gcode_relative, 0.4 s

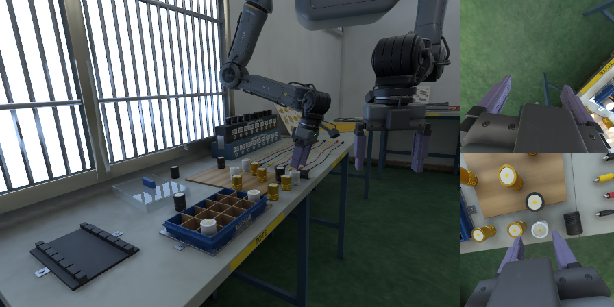R 162 -146 84, 0 -26 -97, -93 36 -10, 54. L 463 33 171, 0 0 -100, 0 -100 0, 94. Base. Camera 1025 -135 332, -93 -27 -24, -27 96 -6

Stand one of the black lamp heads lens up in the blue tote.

T1 G91 G1 X-68.4 Y34.6 Z0.8 A-9.6 B8.3 C3.3 S54.2
